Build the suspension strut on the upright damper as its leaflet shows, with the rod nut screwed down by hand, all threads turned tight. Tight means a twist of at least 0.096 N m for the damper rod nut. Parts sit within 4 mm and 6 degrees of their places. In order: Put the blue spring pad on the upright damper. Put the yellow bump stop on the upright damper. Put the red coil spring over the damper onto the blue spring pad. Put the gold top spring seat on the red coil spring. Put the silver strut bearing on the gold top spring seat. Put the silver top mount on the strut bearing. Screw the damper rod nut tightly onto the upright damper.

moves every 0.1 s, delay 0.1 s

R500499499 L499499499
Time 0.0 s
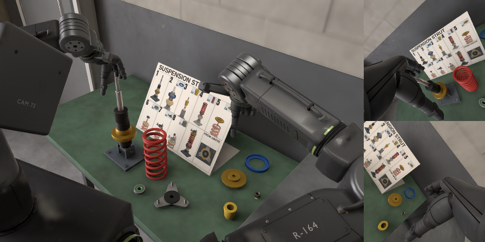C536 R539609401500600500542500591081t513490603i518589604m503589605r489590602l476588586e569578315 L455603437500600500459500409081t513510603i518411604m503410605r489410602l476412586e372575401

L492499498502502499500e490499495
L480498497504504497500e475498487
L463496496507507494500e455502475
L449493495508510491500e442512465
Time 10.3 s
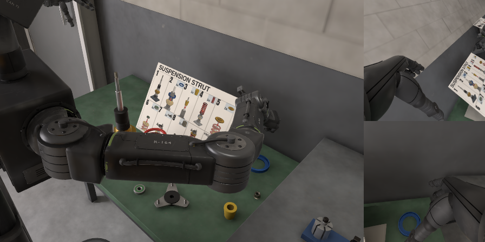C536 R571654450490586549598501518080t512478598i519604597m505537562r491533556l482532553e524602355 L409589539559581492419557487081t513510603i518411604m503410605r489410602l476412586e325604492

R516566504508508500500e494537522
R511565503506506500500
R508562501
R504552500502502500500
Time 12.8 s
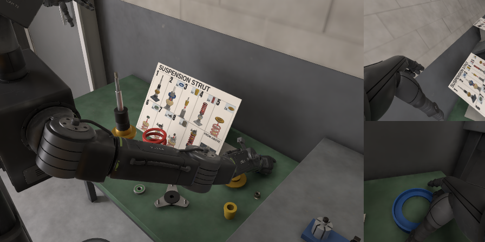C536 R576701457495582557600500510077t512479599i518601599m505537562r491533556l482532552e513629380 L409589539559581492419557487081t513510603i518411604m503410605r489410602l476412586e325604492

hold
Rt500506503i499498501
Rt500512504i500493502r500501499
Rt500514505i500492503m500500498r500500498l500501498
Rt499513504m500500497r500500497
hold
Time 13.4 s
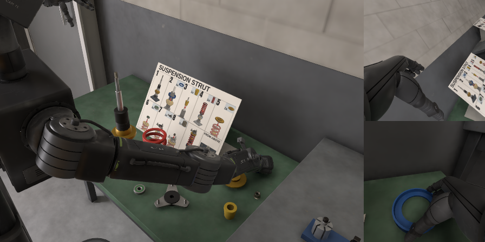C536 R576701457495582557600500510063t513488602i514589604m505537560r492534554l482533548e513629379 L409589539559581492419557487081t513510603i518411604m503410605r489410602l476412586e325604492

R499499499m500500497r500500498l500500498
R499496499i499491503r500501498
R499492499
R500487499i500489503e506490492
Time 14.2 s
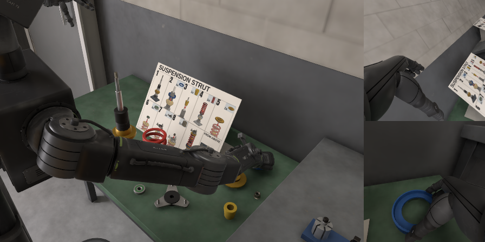C536 R576695457495582557600500510062t511487602i514587605m506537556r492535550l482534545e516626375 L409589539559581492419557487081t513510603i518411604m503410605r489410602l476412586e325604492

hold
Rt501520504i500486503m500500498r500501498l500500499
hold
hold
R499485498
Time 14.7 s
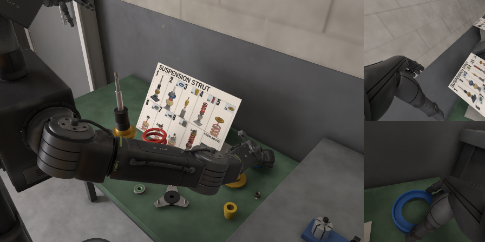C536 R576694457495582557600500510061t511488602i514587605m506537554r492536548l482534544e516625374 L409589539559581492419557487081t513510603i518411604m503410605r489410602l476412586e325604492

R499469498m500501499r500500499l500501499
R500449498
R500437499e515465478
R499430499e514461479
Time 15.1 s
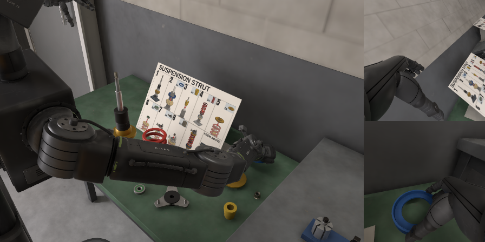C536 R576683457495582557600500509062t511488602i514587605m506538553r492536547l482535543e520618368 L409589539559581492419557487081t513510603i518411604m503410605r489410602l476412586e325604492

R499428499e512461483
R499427499e509463485
R499426499e507464488
R499426499e505465490
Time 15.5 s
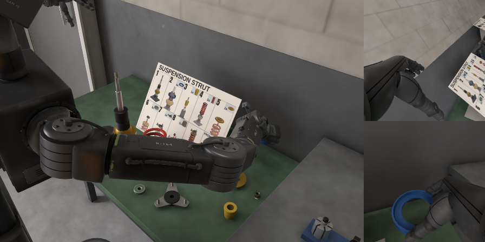C536 R576660457495582557600499509062t511488603i514587605m506538553r492536547l482535543e524605362 L409589539559581492419557487081t513510603i518411604m503410605r489410602l476412586e325604492

R499426498e504466493
R499426499e503467495
R498427499e501469498
R490430501500495500500e499471495
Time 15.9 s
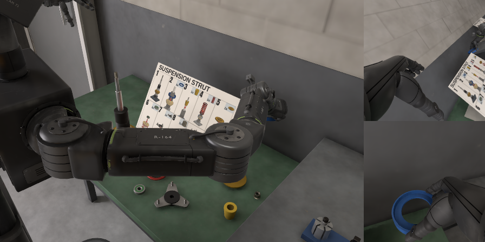C536 R576635457495582557600500509062t511488603i514586605m506538553r492536547l482535543e525594359 L409589539559581492419557487081t513510603i518411604m503410605r489410602l476412586e325604492

R479434502500490500500e499475494
R465445503500484500500e498479489
R454457505501479500500
R447468506501476500500
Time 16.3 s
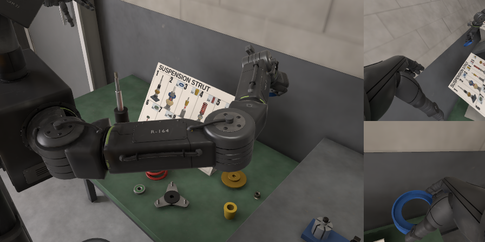C536 R568614458489582556598499521061t511488603i514586605m506538553r492536547l482535543e524586356 L409589539559581492419557487081t513510603i518411604m503410605r489410602l476412586e325604492

R445475507501475501500
R445480507501475501500
R444484507501474501500
R444487507501474500500
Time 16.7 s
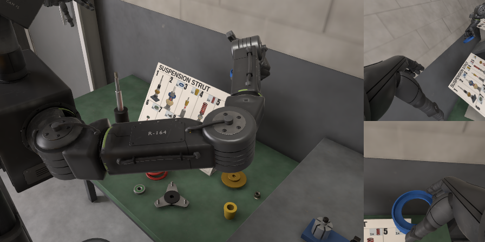C536 R550605460473582551588499547061t511488603i514586605m506538553r492536547l482535543e524585353 L409589539559581492419557487081t513510603i518411604m503410605r489410602l476412586e325604492

R443489508501474500500e500498503
R443491508501474501500
R443491508501474501500
R444493508501474501500
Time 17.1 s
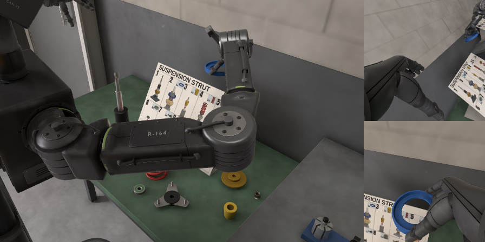C536 R530602463460581542570499571061t511489603i514586605m506538553r492536547l482535543e524584354 L409588539559581492419557487081t513510603i518411604m503410605r489410602l476412586e325604492

R444494508501474501500
R444495508501475501500
R443496508500475501500
R443497508500475501500
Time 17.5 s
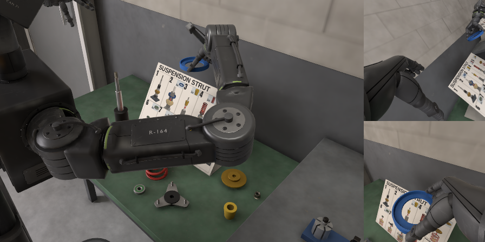C536 R511600465449581529547498588061t511489603i514586605m506538553r492536547l482535543e524586360 L409589539559581492419557487081t513510603i518411604m503410605r489410602l476412586e325604492

R443498509501474501500e498501528
R443499509501474501500e497502531
R443500509501475501500
R442500508501475501500
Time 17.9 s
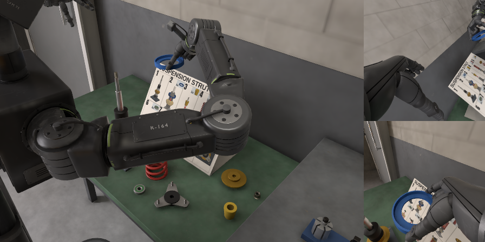C536 R492599468442581513519498598061t512489603i514586605m506538553r492536547l482535543e523586370 L409589539559581492419557487081t513510603i518411604m503410605r489410602l476412586e326604492

R442502508501475501500
R443503508500475501500
R443504508500475501500
R444507508500476501500
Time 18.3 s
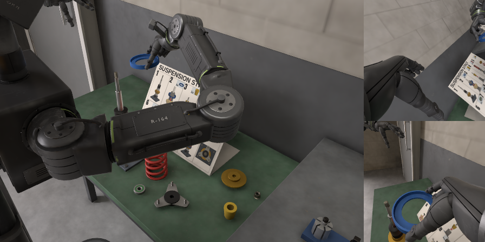C536 R472600471441580496490498599061t512489603i514586605m506538553r492536547l482535543e520589383 L409589539559581492419557487081t513510603i518411604m503410605r489410602l476412586e326604492

R446510507501477501500
R456513506501481501500e485511534
R467514503501486501500e488510525
R481510501500492501500e493505513
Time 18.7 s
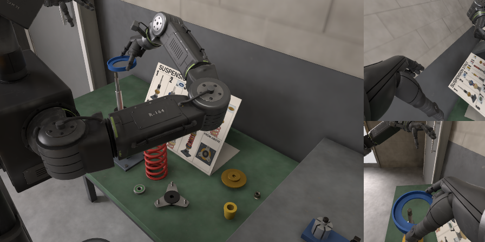C536 R455604473443580481465498594061t512489603i514586605m506538553r492536547l482535543e516592395 L409589539559581492419557487081t513510603i518411604m503410605r489410602l476412586e325604492

hold
hold
hold
hold
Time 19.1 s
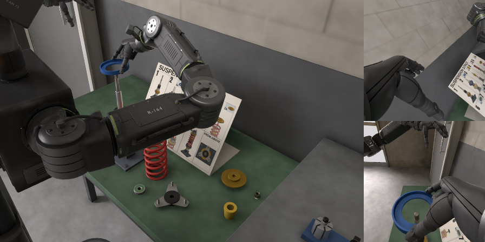C536 R452606474444580478460497592061t512489603i514586605m506538553r492536547l482535543e515593396 L409589539559581492419557487081t513510603i518411604m503410605r489410602l476412586e325604492

R500502498501500502500
R501505498501500504500
R501515498501500505500
R501525498
R501539498
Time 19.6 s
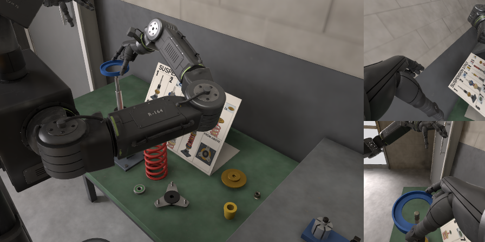C536 R452608474440577478460495592061t512489603i514586605m506538553r492536547l482535543e515597395 L409589539559581492419557487081t513510603i518411604m503410605r489410602l476412586e325604492

R501549498
R500554498
R500556498e497529496
R499555498e496527496
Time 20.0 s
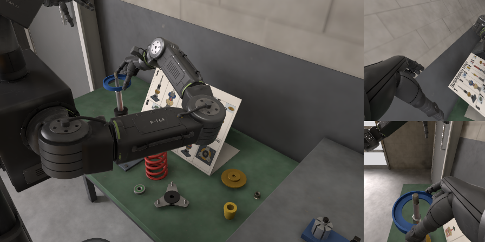C536 R452625474440577478460495592061t511489603i514586605m506538553r492536547l482535543e515608393 L409589539559581492419557487081t513510603i518411604m503410605r489410602l476412586e325604492

R499552498e495526497
R500544499e495523497
R500537499500500500500e495520498
R500533499e495517499
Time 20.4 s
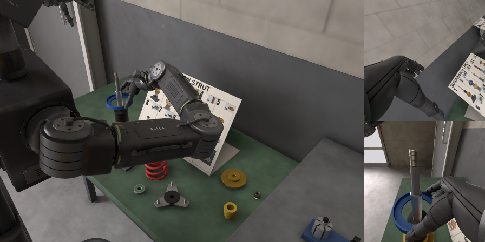C536 R452642474440577478460495592061t511489603i514586605m506538553r492536547l482535543e513616392 L409589539559581492419557487081t513510603i518411604m503410605r489410602l476412586e325604492

R500533498t501520504i500488503
R500537499
R500540499
R499539499
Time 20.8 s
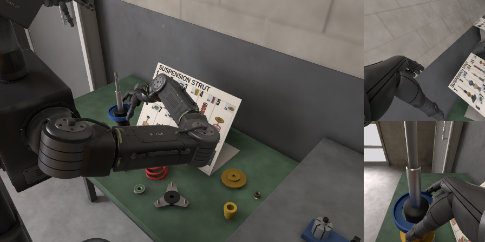C536 R452654474439577478460495592060t512490603i514588604m506538553r492536547l482535543e511622391 L409589539559581492419557487081t513510603i518411604m503410605r489410602l476412586e325604492

R500534498
R500526498t500517503i499485503
R500521498
R500517499
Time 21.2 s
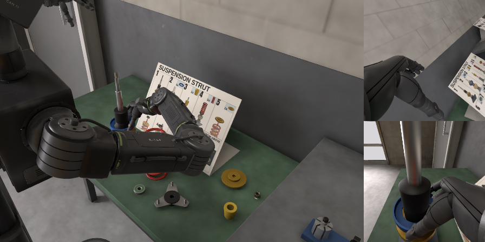C536 R452665474439577478460495592060t512491604i514588604m506538553r492536547l482535543e509628391 L409589539559581492419557487081t513510603i518411604m503410605r489410602l476412586e325604492

R499515499
R499511499
hold
hold
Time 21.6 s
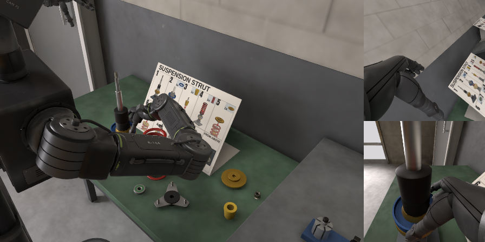C536 R452670473440577478460495592060t512490603i513588604m506538553r492536547l482535543e507630391 L409589539559581492419557487081t513510603i518411604m503410605r489410602l476412586e325604492

hold
hold
Rt497491496i501504499
Rt496490496i501503499
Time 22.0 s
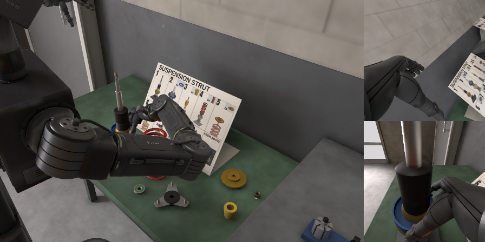C536 R452670473440577478460495592060t512490603i513588604m506538553r492536547l482535543e507630391 L409589539559581492419557487081t513510603i518411604m503410605r489410602l476412586e325604492

Rt497490496i502503499
Rt499492496i502503499
Ri503504499
Rt500495497i503505498
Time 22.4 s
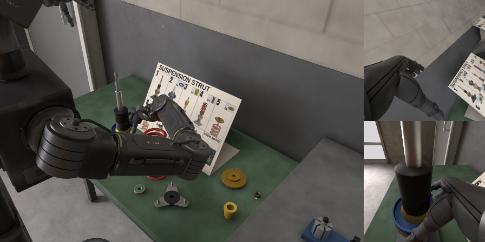C536 R452670474440577478460495592071t509481599i515591603m506538553r492536547l482535543e507630391 L409589539559581492419557487081t513510603i518411604m503410605r489410602l476412586e325604492

Rt500499500
Rt500502501i502503499
hold
hold
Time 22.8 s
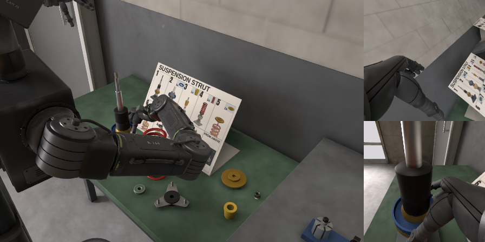C536 R452670474440577478460495592075t509480599i518596602m506538553r492536547l482535543e507630391 L409589539559581492419557487081t513510603i518411604m503410605r489410602l476412586e325604492

R505495501i501503499e502494503
R509490503
R513487504i500503498
R514486505
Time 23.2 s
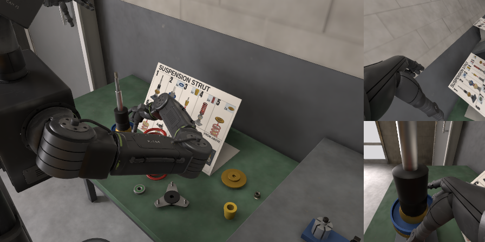C536 R454668475440577478460495592075t509480599i519597601m506538553r492536547l482535543e508628391 L409589539559581492419557487081t513510603i518411604m503410605r489410602l476412586e325604492

R514486505
R514485505
R515483505
R518481506
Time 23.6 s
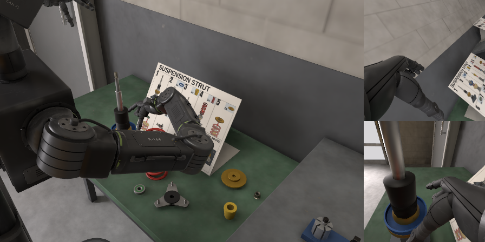C536 R459663477440577478460495592075t509480599i519597601m506538553r492536547l482535543e509626393 L409589539559581492419557487081t513510603i518411604m503410605r489410602l476412586e325604492

R521475508
R524470509
R525465509
R523463507
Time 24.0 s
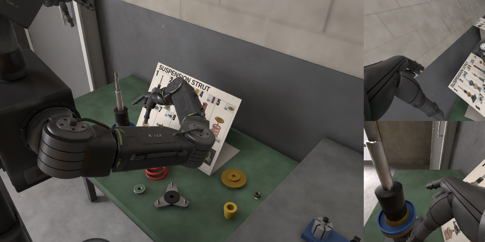C536 R467654480440577478460495592075t509480599i519597601m506538553r492536547l482535543e510621395 L409589539559581492419557487081t513510603i518411604m503410605r489410602l476412586e325604492

R522468499500504500500e509482495
R521477489500510499500e516485479
R524487477500516499500e522490460
R526494468500520499500e524492447
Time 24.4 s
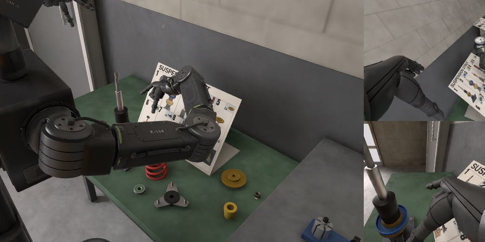C536 R475645478439577484469495595075t509480599i519597601m506538553r492536547l482535543e515616389 L409589539559581491419557487081t513510603i518411604m503410605r489410602l476412586e325604492

R528499463500523500500
R528501462500524500500
R527503462499524499500
R527503462499524499500
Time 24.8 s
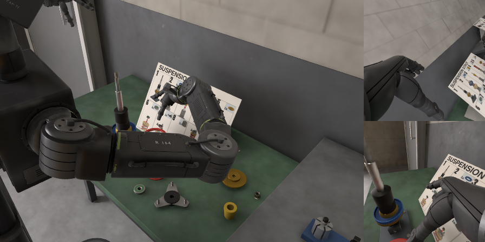C536 R484646467437578501496495600075t509480599i519597601m506538553r492536547l482535543e521613369 L409589539559581492419557487081t513510603i518411604m503410605r489410602l476412586e325604492

R527503462499524499500
R527504462499524500500
R527504462499524500500
R526505462499524500500
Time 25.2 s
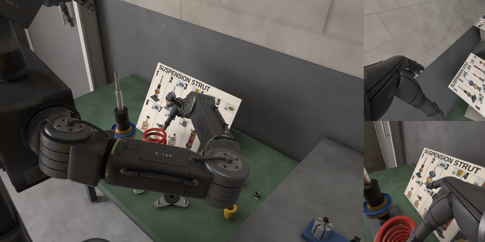C536 R494647455441579518525496597075t509480599i519597601m506538553r492536547l482535543e523610350 L409589539559581491419558487081t513510603i518411604m503410605r489410602l476412586e325604492

R526506462499524500500
R526507462499523500500
R527508463499524499500
R527508463499524499500
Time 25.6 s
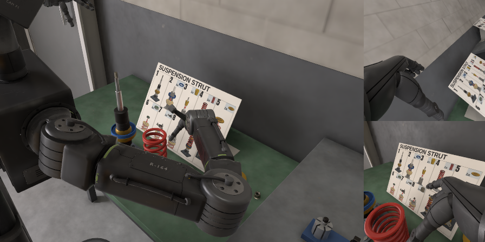C536 R503649443449579533551497586075t509480599i519597601m506538553r492536547l482535543e519608334 L409589539559581491419557487081t513510603i518411604m503410605r489410602l476412586e325604492

R526508463499524499500
R526509463499524500500
R526509463499524500500
R526510464499524500500
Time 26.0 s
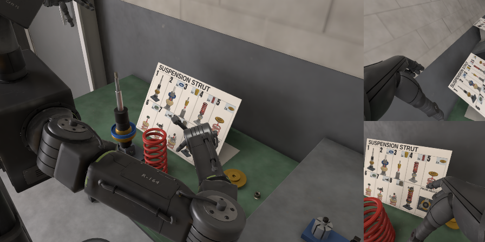C536 R512653431460580545573498568076t509480599i519597601m506538553r492536547l482535543e514607321 L409588539559581492419557487081t513510603i518411604m503410605r489410602l476412586e325604492

R526511464499524500500
R526512464499524500500
R526513464498525500500
R526513464499525500500
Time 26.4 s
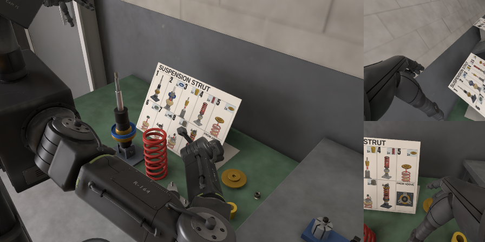C536 R522656420474580554589498545076t509480599i519598600m506538553r492536547l482535543e508605312 L409588539559581492419557487081t513510603i518411604m503410605r489410602l476412586e326604492

R526514464499525500500
R526516464499524500500
R526518464498524500500
R525520465498524501500i500503498
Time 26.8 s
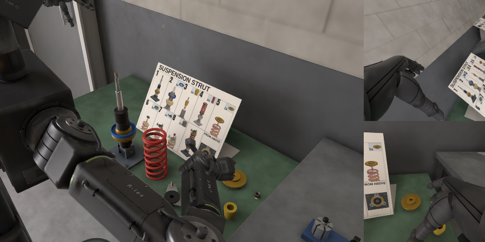C536 R531662408490581558598499518076t509480599i519598600m506538553r492536547l482535543e504603307 L409588539559581492419557487081t513510603i518411604m503410605r489410602l476412586e326604492

R525525465499524500500
R523529468499523500500
R517531476499517500500
R510529486499510500500
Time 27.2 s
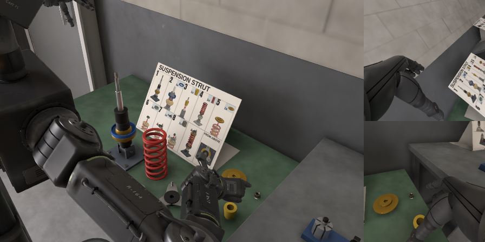C536 R540671397504582558600500492076t509480599i519598600m506538553r492536547l482535543e504604306 L409588539559581492419557487081t513510603i518411604m503410605r489410602l476412586e326604492

R504521494e505505506
R500511497e503502504
hold
hold
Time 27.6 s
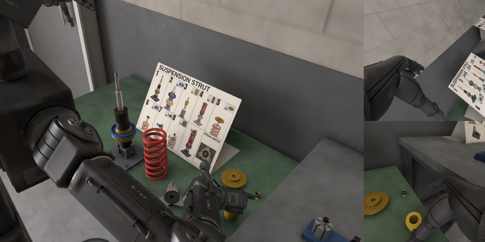C536 R541676396506582557599500489076t509480599i519598600m506538553r492536547l482535543e505606308 L409588539559581492419557487081t513510603i518411604m503410605r489410602l476412586e325604492

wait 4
R500499500
hold
hold
hold
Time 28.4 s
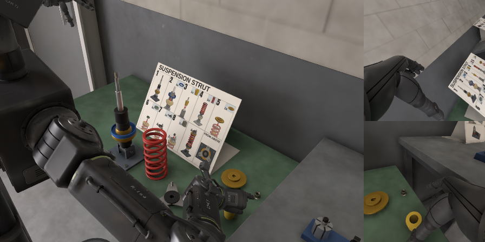C536 R541676396506582557599500489076t509480599i519598600m506538553r492536547l482535543e505606308 L409588539559581492419557487081t513510603i518411604m503410605r489410602l476412586e325604492

Ri501503499
Rt501501501i501501500m500499503
Rt502504502i501497502m499498519r500500501
Rt503507504i501492504m498512542r500500503l500500501
Rt503508503i500491504m499540547r500497504l501498504
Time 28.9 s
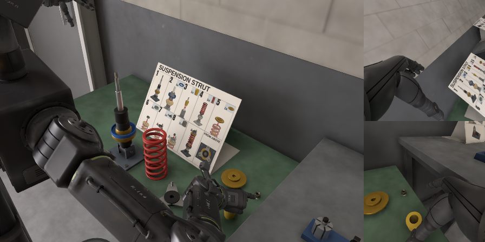C536 R541676396506582557599500489072t510482600i520597601m505535563r492536547l482535543e505606308 L409588539559581492419557487081t513510603i518411604m503410605r489410602l476412586e325604492

Rt502507503i500493503m500554534r500499504l501498506
Rl500499503
Rr500500502l500500501
Rm501507499r500500502l500500501
